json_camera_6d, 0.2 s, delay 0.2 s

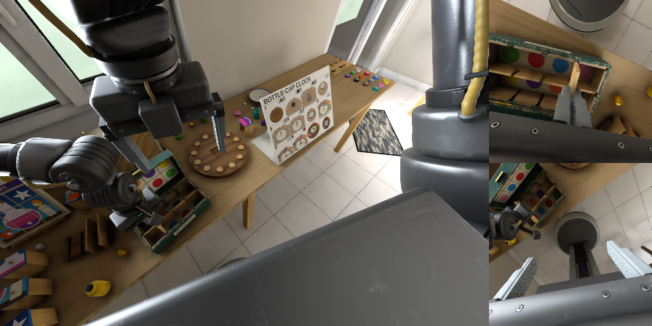R -96 -17 278, 0 58 81, 94 -28 20, 110. L -281 177 546, 0 58 82, -66 62 -43, 4. Base. Head -20 54. Camera 661, 0 -58 -81
{"right": {"position": [-0.096, -0.017, 0.278], "rotation": [-0.344, -0.764, 0.547, 0.939, -0.279, 0.200], "gripper": 0.110}, "left": {"position": [-0.281, 0.177, 0.546], "rotation": [0.755, 0.536, -0.378, -0.655, 0.618, -0.434], "gripper": 0.004}, "base": [0.000, 0.000, 0.000], "head": [-0.352, 0.949]}

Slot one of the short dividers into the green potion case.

{"right": {"position": [-0.097, -0.017, 0.278], "rotation": [-0.344, -0.764, 0.547, 0.939, -0.279, 0.200], "gripper": 0.110}, "left": {"position": [-0.282, 0.181, 0.551], "rotation": [0.755, 0.563, -0.336, -0.654, 0.614, -0.441], "gripper": 0.000}, "base": [0.000, 0.000, 0.000], "head": [-0.350, 0.949]}
